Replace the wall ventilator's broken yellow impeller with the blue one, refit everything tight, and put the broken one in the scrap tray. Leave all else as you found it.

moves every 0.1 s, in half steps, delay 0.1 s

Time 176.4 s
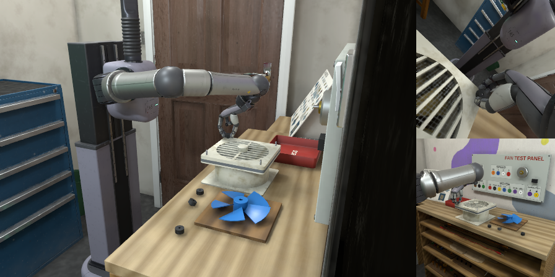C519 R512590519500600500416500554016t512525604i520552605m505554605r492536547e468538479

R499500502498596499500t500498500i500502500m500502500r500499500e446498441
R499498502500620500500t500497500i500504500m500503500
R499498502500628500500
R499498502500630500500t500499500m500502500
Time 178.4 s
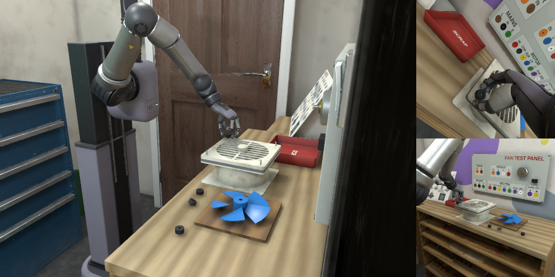C519 R512589520500600500579500439027t513520605i520559605m505559605r492534556e451496495

R498500501498630499500
R498498501500630500500e556526566
R499498502500630500500
R499500502500622500500e550540537
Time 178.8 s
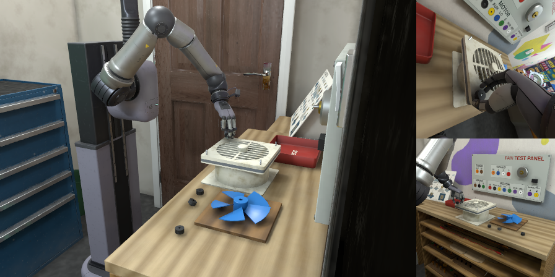C519 R512589520500600500510500401027t513520605i520559605m505559605r492534556e461500508

R499500502500584500500
hold
hold
hold
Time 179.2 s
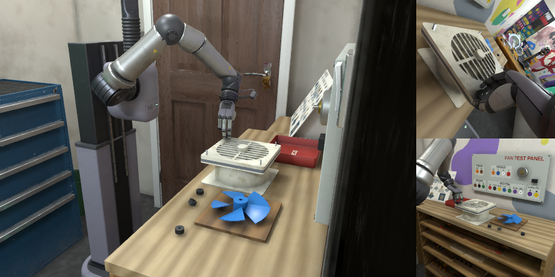C519 R512589520500600500473500404027t513520605i520559605m505559605r492534556e465503511

hold
Rt500505500i500497501m500496500
R500498500500498500500t500506500m500495500
Rt500506500i500496500m500495500
R498498501500490500500t500501500i500494500m500495500
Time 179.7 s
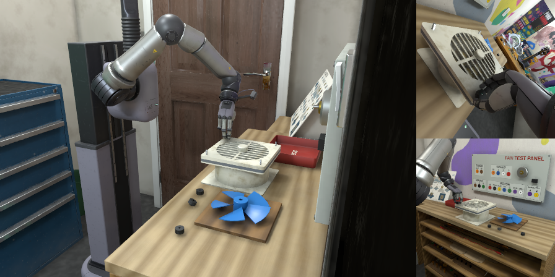C519 R512589520500600500474500403020t513523605i520556606m505555605r492534556e465503511

R498500499500452500500t500505498i500497499m500499499r500500499
R500500500500410500500t500510497i500496499m500497498r500500498e466472474
R498498501500380500500t501516495i499495498m500495497
R498498501500370500500t500514496r500500497e445468443
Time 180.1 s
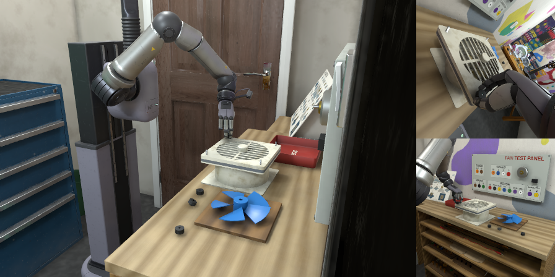C519 R512590520500600500508500400016t514524604i520552605m505553605r492534554e460499507

R498498499500368500500t500514496i499495498m500495498
R498498499500368500500r500500498e440488417
R498498499500368500500r500500498
R498498499500368500500r500500498
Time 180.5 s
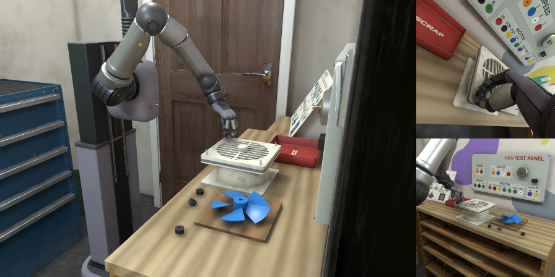C519 R512590520499600500578500438015t514525604i520552605m505553604r492534552e450496494

R498498499500374500500
R498498499500382500500t499513496r500500498
R498498499500400500500
R500498500501422498500e484504483
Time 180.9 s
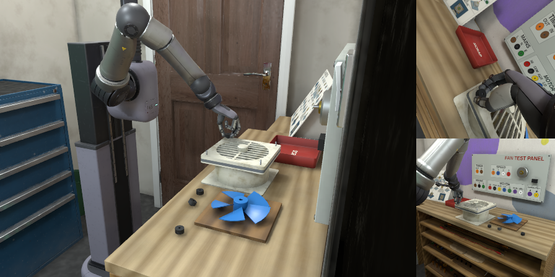C519 R512590520499600499600501509015t514526604i520553605m505554605r492534549e442497484

R504498501501436498500t498512496i499493498m500493498r500501498
R504498501501440498500
R504498501501434498500
R502498499500422500500
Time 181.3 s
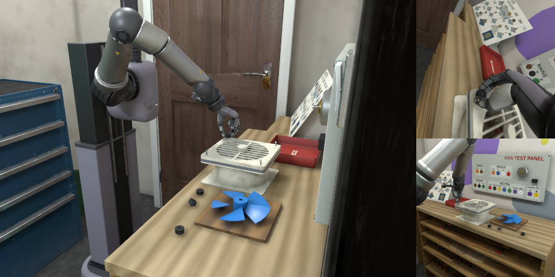C519 R512590520500600499587501548015t514525604i520552605m505553605r492535547e440508471

R501498498500410500500i499495499m500495498r499501499
R501498498500394500500
R500498500500380500500
R502498501502370501500
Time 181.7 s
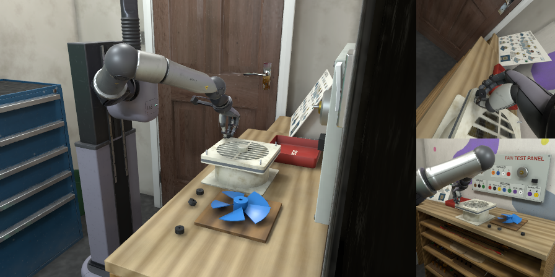C519 R512589520500600499547501588015t514526604i520553605m505554605r491536547e444529462

R501500502502368501500e582556533
R501500502502366501500
R501498502500366500500
R501498502499366502500
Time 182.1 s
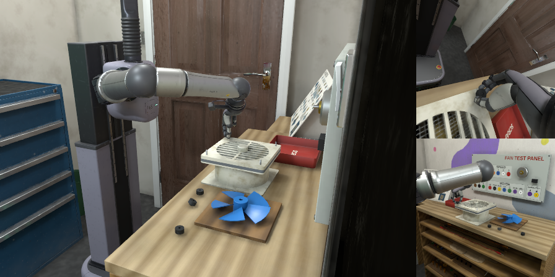C519 R512589519500600500469500595015t513526604i520553605m505554605r491536546e458536469

R499498502498370501500e578512578
R499498504498404501500
R499498504498448499500
hold
